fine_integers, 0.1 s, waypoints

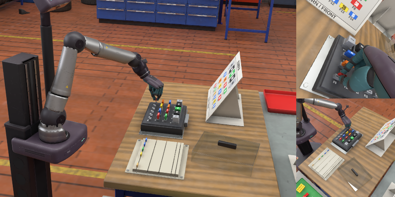R 393 440 81, 3 0 -100, 99 13 3, 0, tips 15 39 124, 17 54 125, 6 45 63, -10 43 56, -22 41 51. Base. Camera 1057 -1339 935, -34 85 -41, 92 38 3
39342,44022,8063,20578,23434,368,0,1501,3864,12396,1680,5400,12520,635,4468,6300,-1011,4334,5564,-2179,4133,5076,0,0,0

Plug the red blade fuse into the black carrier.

39515,43963,7827,20579,23855,-238,0,1600,4582,12196,1830,4384,12140,633,4464,6322,-1024,4364,5538,-2131,4106,5142,29,5,-2
